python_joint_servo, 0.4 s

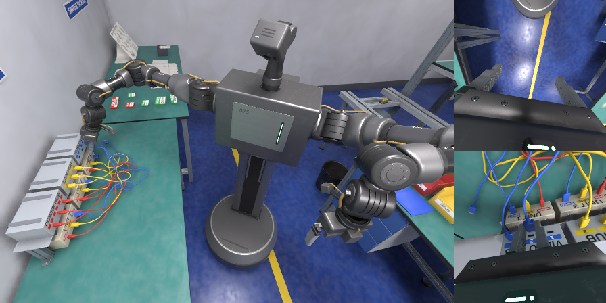R joints 96 107 -102 96 -67 -18 132, 276 -774 147, 22 -32 -92, 83 56 0, 19. L joints 133 44 -117 133 -73 24 -156, 401 292 312, 0 0 -100, -49 87 0, 110. Torso joints 789. Camera 735 77 883, -67 -22 -71, -35 93 5
right.servo_j([1.681, 1.873, -1.782, 1.671, -1.176, -0.314, 2.298])
right.gripper.move(0.019)
left.servo_j([2.315, 0.775, -2.047, 2.320, -1.273, 0.422, -2.720])
left.gripper.move(0.110)
torso.move(0.789)

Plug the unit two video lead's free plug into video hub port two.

right.servo_j([1.671, 1.859, -1.811, 1.607, -1.115, -0.301, 2.254])
right.gripper.move(0.000)
